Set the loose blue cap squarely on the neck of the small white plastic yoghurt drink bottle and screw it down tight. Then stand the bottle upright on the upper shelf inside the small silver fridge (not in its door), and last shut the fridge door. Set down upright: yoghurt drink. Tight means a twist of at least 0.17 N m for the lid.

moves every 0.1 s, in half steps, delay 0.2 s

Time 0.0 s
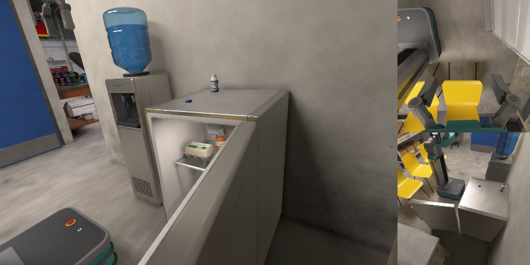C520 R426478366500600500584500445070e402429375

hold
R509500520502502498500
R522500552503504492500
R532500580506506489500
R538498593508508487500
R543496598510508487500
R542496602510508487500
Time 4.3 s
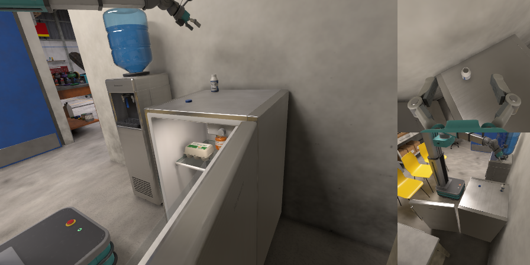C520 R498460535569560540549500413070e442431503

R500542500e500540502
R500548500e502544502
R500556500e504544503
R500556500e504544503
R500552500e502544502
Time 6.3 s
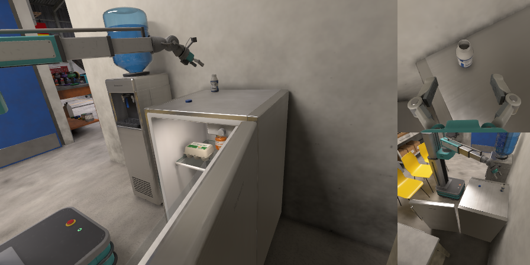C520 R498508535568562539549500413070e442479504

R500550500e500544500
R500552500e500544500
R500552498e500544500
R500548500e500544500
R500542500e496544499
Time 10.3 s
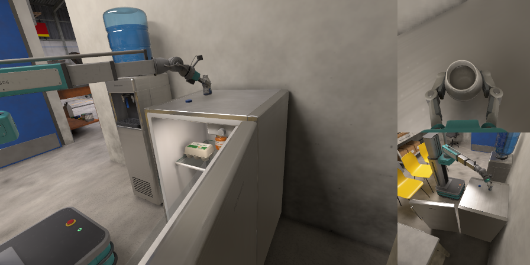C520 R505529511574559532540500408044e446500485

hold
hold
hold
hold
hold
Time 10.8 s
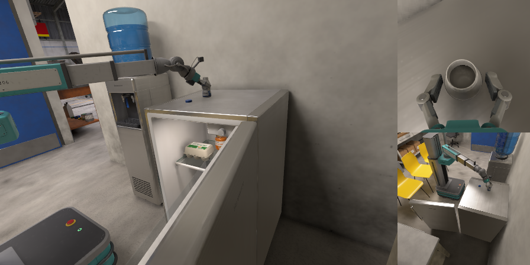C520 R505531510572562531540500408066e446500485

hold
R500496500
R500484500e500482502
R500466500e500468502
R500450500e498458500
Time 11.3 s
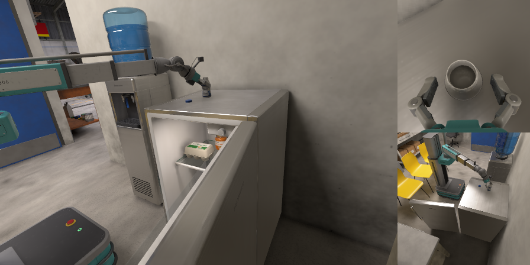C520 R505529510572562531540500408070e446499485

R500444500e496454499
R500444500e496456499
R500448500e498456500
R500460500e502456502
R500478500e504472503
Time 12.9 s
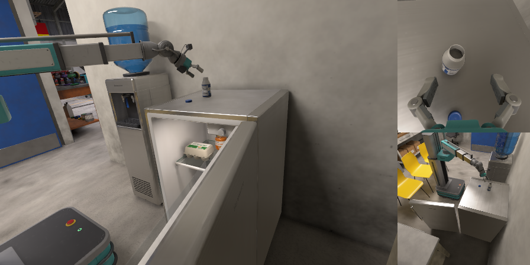C520 R493516499568567530566462435070e435483475

R484534485437436504500
R486530488440434507500
R486530488444430509500
R488526488450428510500
R486524488453426513500
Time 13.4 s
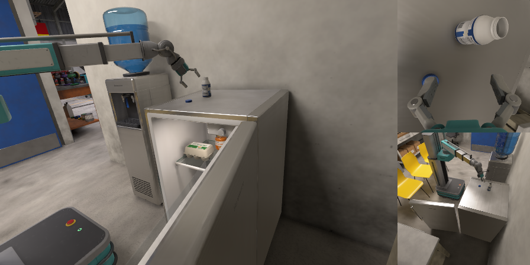C520 R487524494550584522584447510070e440483475

R485522490457422513500
R487520490459420516500
R486516488465420519500
R486512488469420519500
R486508488474422520500
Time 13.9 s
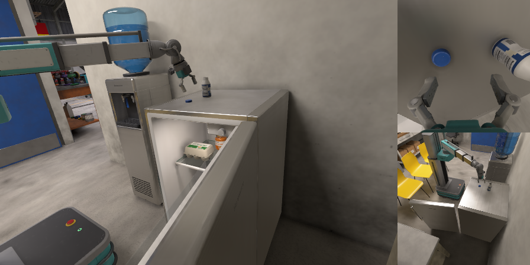C520 R484530491525596511555476580070e448483477

R487506490480428521500
R491504491487438518500
R493502493490450515500
R494500497494472509500
R498500500
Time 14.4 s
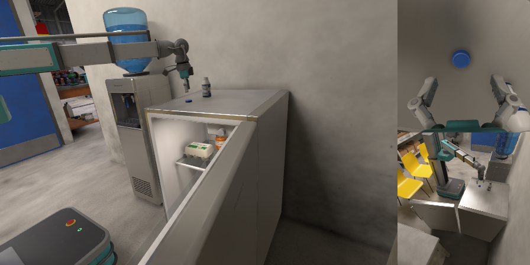C520 R480532488503600502495498600070e455483479

hold
R500500500500500500500
hold
R500510500e500510500
R500526500e500526500
R500540500e500538500
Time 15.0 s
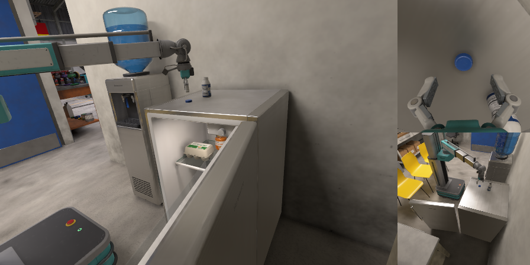C520 R480532488500600500487500599070e456484479

R500542500e500542500
R500536500e500536500
R500520500e500520500
hold
hold
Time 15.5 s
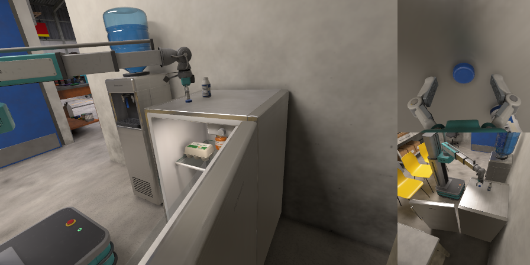C520 R480542488500600500487500599070e456493479

hold
hold
R502500500500500500490
R504500499500500500460
R504500499500500500460
R502500500500500500460
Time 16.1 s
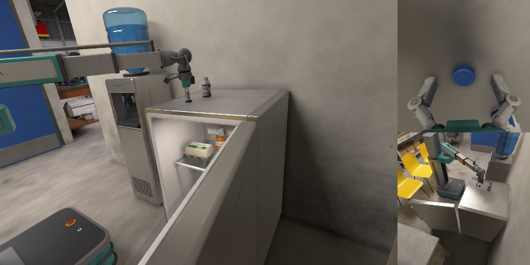C520 R480542488500600500487500599070e456493479

hold
hold
hold
R500500500500500500460
R500500500500500500460
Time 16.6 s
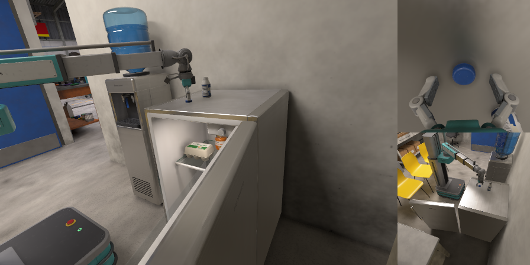C520 R481542488500600500487500599062e457493479

R500500500500500500460
R500500500500500500460
hold
hold
hold
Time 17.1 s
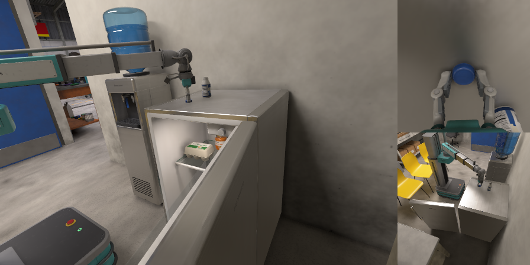C520 R481542488500600500487500599033e457493479

hold
R500496500
R500486500e500486500
R500470500e500470500
R500456500e500460500
R500446500e500456500
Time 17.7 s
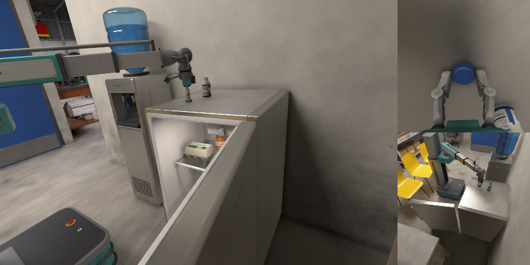C520 R481540488500600500487500599032e457490479

R500440500e500454500
R500440500e500456500
R500442500e498456500
R500442500e498456500
R500442500e498456500
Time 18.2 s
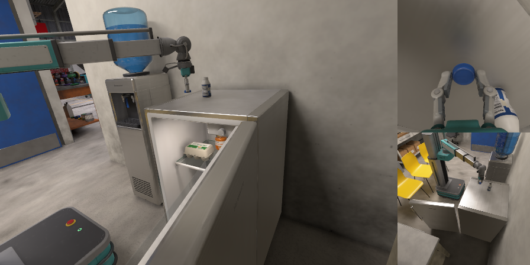C520 R481527488500600500487500599032e457477480

R498442500e498456500
R498446500e498456500
R500458500e500458500
R500476500e500476500
hold
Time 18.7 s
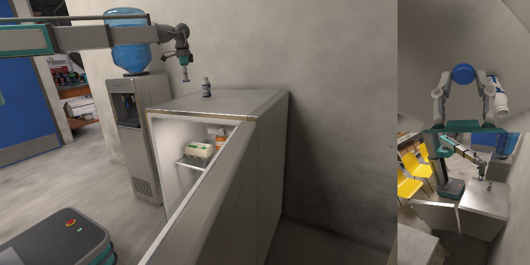C520 R480515488500600500487500599032e457465480

hold
hold
hold
R525498522500498500500
R551498547500496500500
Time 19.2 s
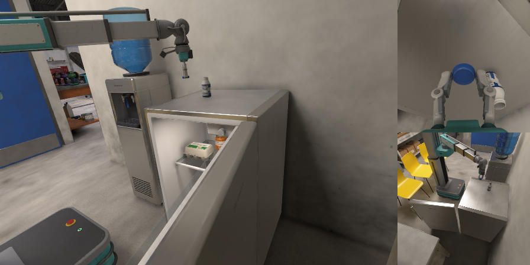C520 R480513488500600500487500599032e457464480

R571500564498496500500
R572500568498496500500
R565500561500496500500
R555500551502496500500
R537500534
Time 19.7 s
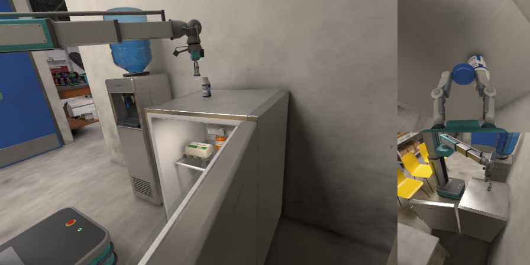C520 R497513503500600499484501599032e474464494

R521498522500498498500
R510498512
R507498505
R506500503
hold
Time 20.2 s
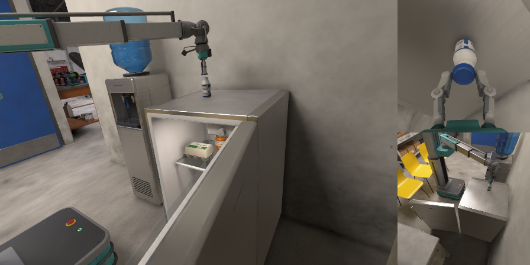C520 R503513509500600500482500598032e480464500

hold
R500498500
hold
hold
R500500500
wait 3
R502500502
hold
R500500500500500502500
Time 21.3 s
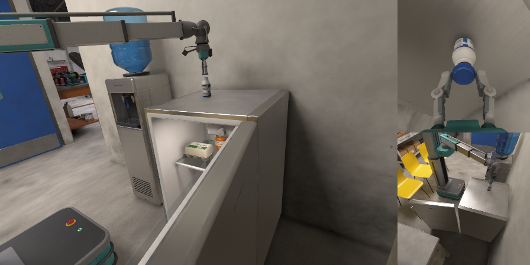C520 R504513510500600500482500598032e480464500

hold
R500500500
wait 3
R500508500e498510498
R500520500e498522498
R500526500e498526498
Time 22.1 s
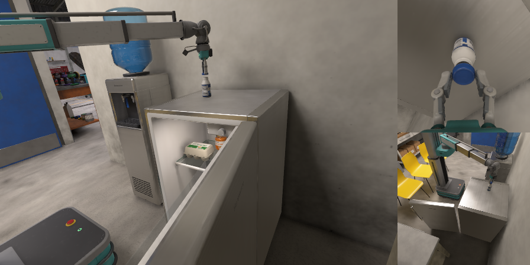C520 R504513510500600500482500598032e481465500

R500518500e498520498
hold
R500504498500500500500
hold
hold
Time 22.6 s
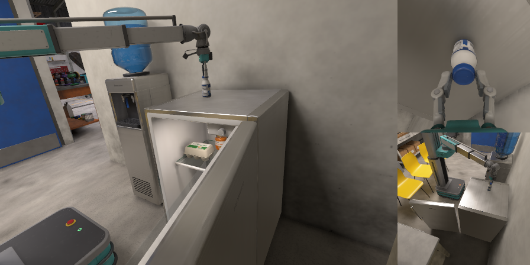C520 R504517510500600500482500598033e481469500

R502504500
R502504500500520502500
R502504500500558502500
R500504500500586500500
R500504500500596500500
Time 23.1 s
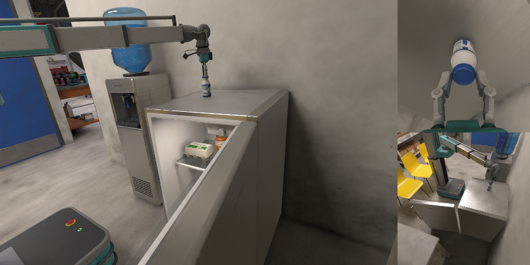C520 R504517510500600500493500600033e481469500

R500502498500598502500
R502502500500598502500
R500502500500598502500
R500502500500598500500
R500502498500598500500
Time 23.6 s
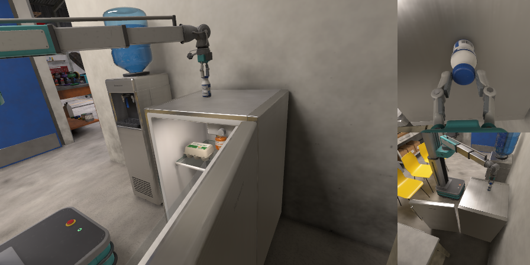C520 R504517510500600501572500569033e481469500

R500502498500598502500
R500502500500596502500
R500502500500596500500
R500502500500598500500
R500500500500598502500
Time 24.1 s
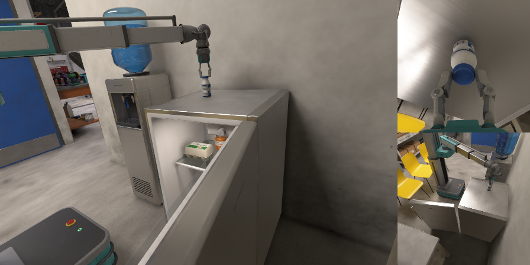C520 R504517510500600501599500487032e480469500

R500500500500598502500
R500500500500596500500
R500500500500598500500
R500500500500598500500
R500500500500586500510
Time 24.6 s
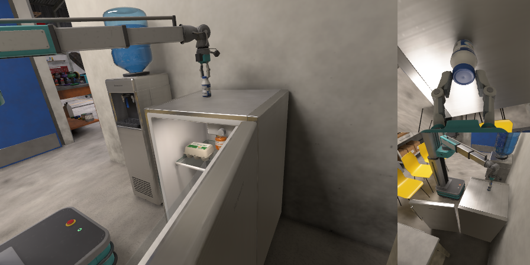C520 R504517510501600500551500414032e480469500

R500500500500552500508
hold
hold
R500500500500500500500
hold
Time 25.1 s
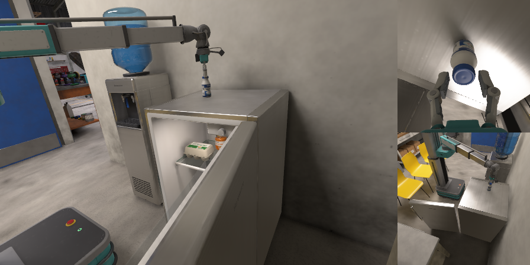C520 R504517510500600500503500400041e480469500

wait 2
R500492500e500492498
R500484500e500484498
R498482500e500482498
hold
R500498500
hold
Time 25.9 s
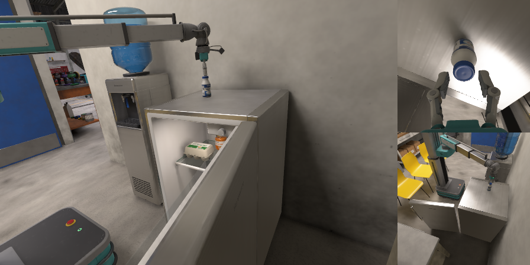C520 R504515510500600500503500400041e480466500

hold
R500498500500500500480
hold
hold
hold
hold
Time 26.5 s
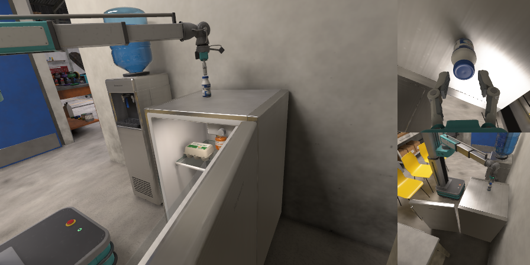C520 R504515510500600500503500400034e480466500

hold
hold
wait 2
R500506498e500506498
R500512498e500512498
R500510500e500512500
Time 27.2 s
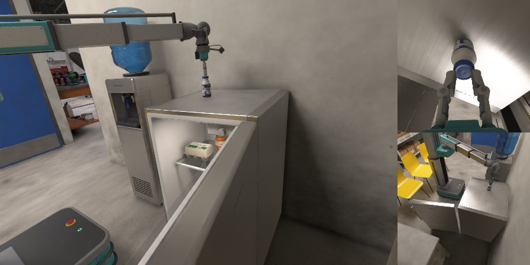C520 R504515510500600500503500400021e480466500

hold
hold
R500504502500500502497
hold
hold
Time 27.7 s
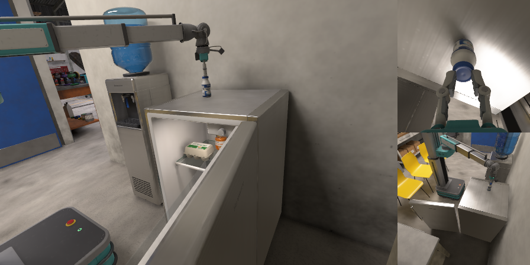C520 R504516510501600500503500400022e481467500

R500506500500500502490
hold
hold
R502506502500500502510
hold
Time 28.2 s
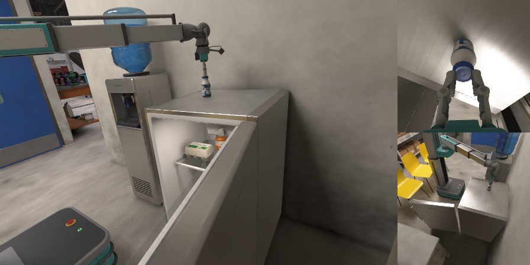C520 R504516510501600500503500400017e481468500

R500506502498522502500
R500502502500560500492
R500500502500586500490
R500500502500594500500
R502502502500596500500
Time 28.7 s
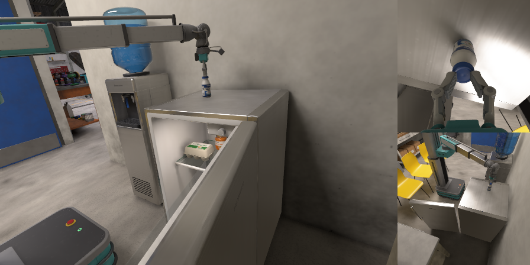C520 R504516510500600500467500406026e480468500

R502502502500596500493
R502504502500598502500
R502504500500598500500
R502504500500598500500
R502504500500596500500
